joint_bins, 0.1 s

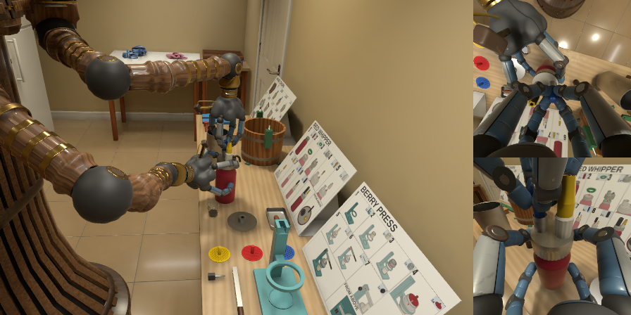R joints 27 71 -122 107 152 41 59, 670 176 128, 63 71 -32, 38 -64 -67, 96, tips 0 -59 178, 58 1 178, 4 57 178, -56 -6 177. L joints -54 86 93 105 -85 -88 -72, 669 201 237, 0 0 -100, -94 35 0, 12, tips 0 18 178, 15 1 178, 0 -14 178, -17 1 178. Torso joints 394. Base. Camera 725 -922 783, -1 88 -47, 100 4 6

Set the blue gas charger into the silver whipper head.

128 128 128 128 128 128 128 106 128 128 128 128 128 128 128 128 128 128 128 128 128 128 128 128 128 128 129 0 128 131 129 132 127 131 128 124 130 124 128 130 128 128 128 128
